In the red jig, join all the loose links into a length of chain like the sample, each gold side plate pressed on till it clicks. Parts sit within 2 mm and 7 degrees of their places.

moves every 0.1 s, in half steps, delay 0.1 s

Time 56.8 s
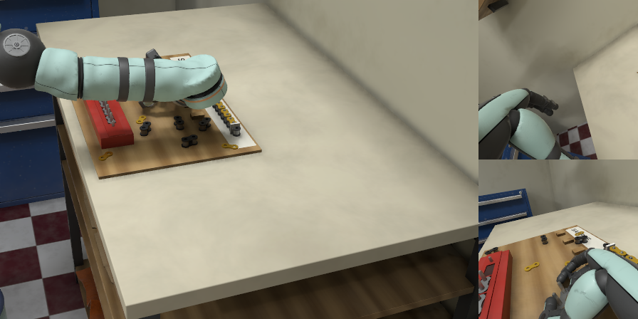C533 R462644533425562523534507594016t514519591i515557592m506537556e419606487 L397562610500600500427500432081t513510603i518411604m503410605e320519639

R498484500498506496500t500500499m500500504
R496484496496520490500
R496486494492534480500t501504500i500497500m500500502
R494490492483552470500t501505500i500495500
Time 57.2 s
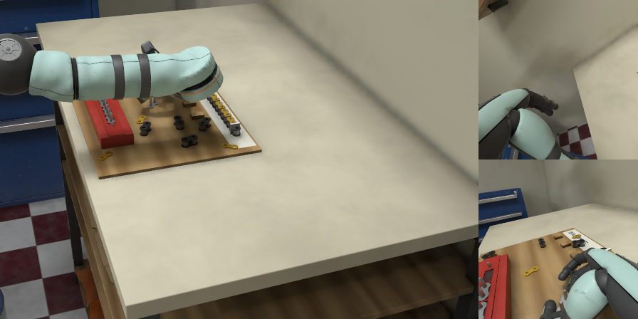C533 R462642533429565527541507591020t514517591i514562592m506537561e415606480 L397562610500600500427500432081t513510603i518411604m503410605e320519639

R494494490475566465500i500495500e420510398
R492496490469572465500t500503500i500495500e428496412
R492496494463576467500i501495500e450478431
R492498498459574471500t500502500e479472460
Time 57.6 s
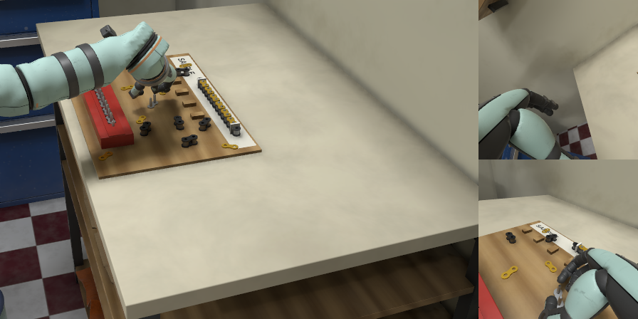C533 R463641531463585537579508561013t514522591i514556592m506537562e400607459 L397562609500600500427500432081t513510603i518411604m503410605e320519639

R494498500457574477500t500502500e508480494
R498498500458572483500t500503500
R500498500458568489500t500500499i500498499
R502498500466554495500t500503498i500495498m500500498
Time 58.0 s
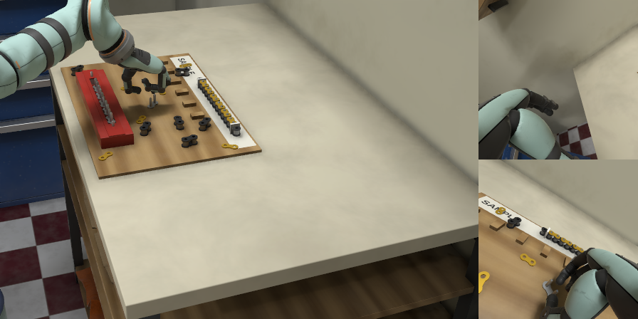C533 R462641530495598519600504509008t514524591i515553592m506537562e401603457 L397562610500600500427500432081t513510603i518411604m503410605e320519639

R502498498474536497500t500499500i499500500m499500500
R500504498484520498500t500502499i500499499
R498508500t500500501i499503501m500500501
hold
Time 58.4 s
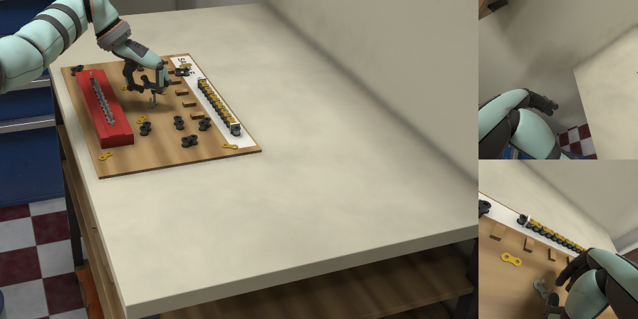C533 R463641529501600501598499479006t514525590i515551591m505537562e408604466 L397562610500600500427500432081t513510603i518411604m503410605e320519639

hold
hold
R502502498
R506504494500496502500
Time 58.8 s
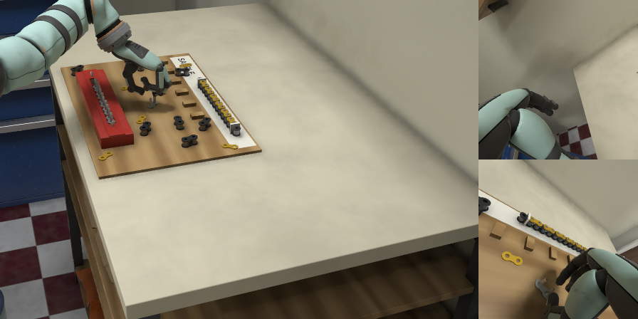C533 R463642529501600500598499478007t514526591i515553592m505537562e409604466 L397562610500600500427500432081t513510603i518411604m503410605e320519639

R504506494
R502508496500498500500
R500512498
R498514500t500503500i500497500
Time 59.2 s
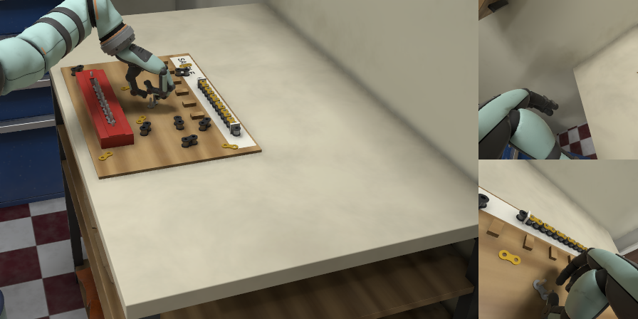C533 R465643528500600500598500481007t514526591i515553592m505537562e408604466 L397562610500600500427500432081t513510603i518411604m503410605e320519639

R496512502t500505500i500495500
R496508500t500505500
R498506500i500495500
R498502500t500503500i500495500
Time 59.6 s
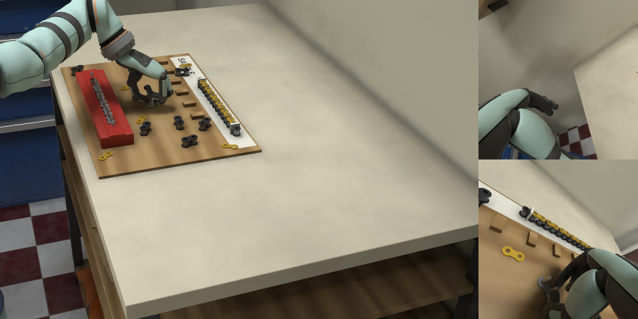C533 R465645528500600500598500480000t514530591i515549592m505537562e408605466 L397562610500600500427500432081t513510603i518411604m503410605e320519639

Ri500495500
Rt500499500i500499500
Rt501501498i501498498
Rt501503497i501497497m500500497
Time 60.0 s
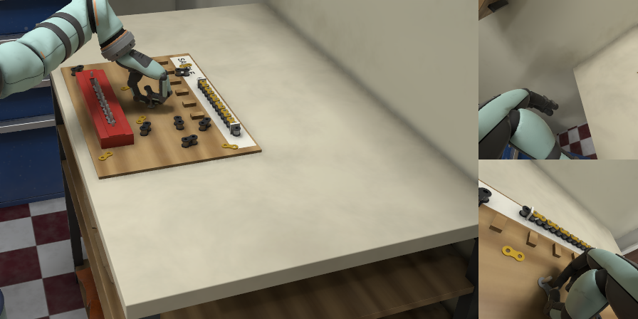C533 R465645528500600500598500480000t514530591i515546592m505537562e408605466 L397562610500600500427500432081t513510603i518411604m503410605e320519639

hold
R494492502500498500500t500504499i500496499
R486482506500492498500t500503499m500500497
R462464515498478496500
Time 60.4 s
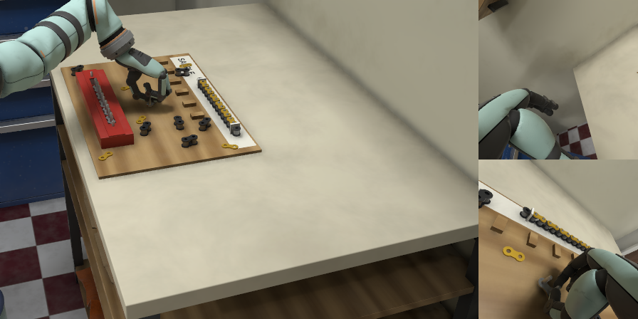C533 R464644529500600500598500482000t515531590i516545591m505537559e408605466 L397562610500600500427500432081t513510603i518411604m503410605e320519639

R437452525498462494500m500500497
R409454538498444494500i501497498
R395462544498436494500e483482468
R407480538500444494500m500500498
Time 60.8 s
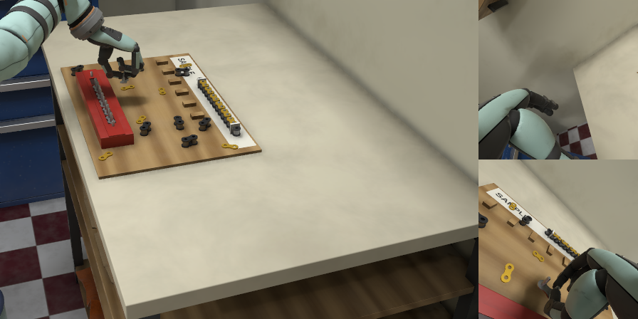C533 R449635535505600499599495515000t515531590i516545592m506537556e406600460 L397562610500600500427500432081t513510603i518411604m503410605e320519639

R433500528500458496500
R462516515500476498500
R484524506
R494522502
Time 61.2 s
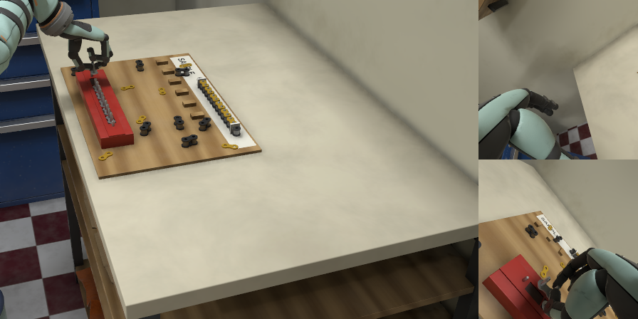C533 R437635540509600501591492540000t515531590i516545592m506537554e403600457 L397562610500600500427500432081t513510603i518411604m503410605e320519639

R498516500
hold
hold
hold
R500502500504494506500
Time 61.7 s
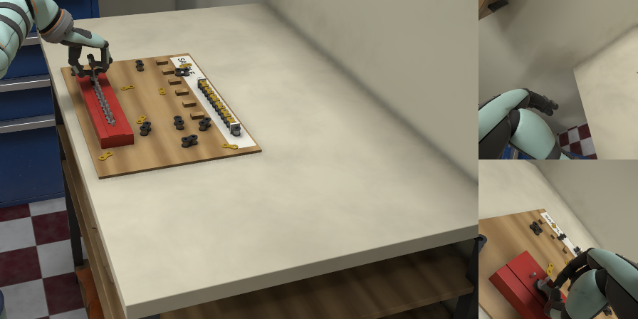C533 R437638541508600501591492540000t515531590i516545592m506537554e401602457 L397562610500600500427500432081t513510603i518411604m503410605e320519639

R500504498508490508500
R498506498506492506500
R498508500
R498508500
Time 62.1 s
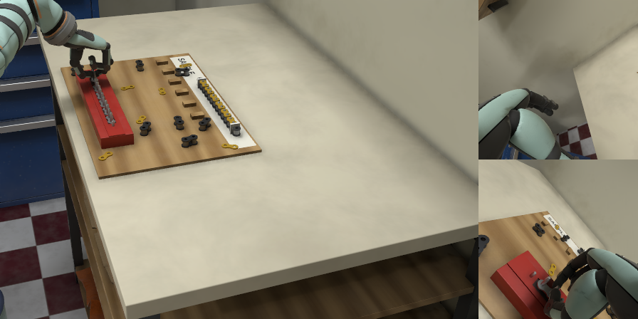C533 R437638541504600505589494544000t514531590i516545592m506537554e400601455 L397562610500600500427500432081t513510603i518411604m503410605e320519639

R498506500
R498506500
R496506502
hold
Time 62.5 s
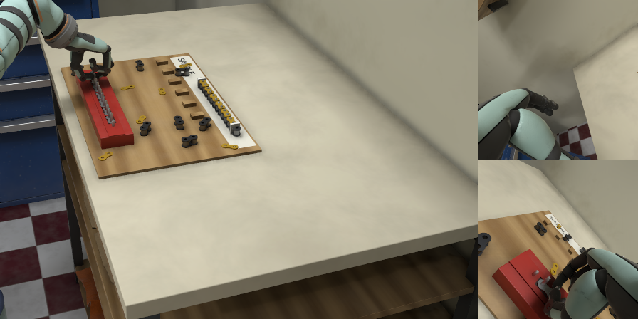C533 R437640541503600505589495545000t514531590i516545592m506537554e400601455 L397562610500600500427500432081t513510603i518411604m503410605e320519639

R498502500
hold
hold
Rt501502499
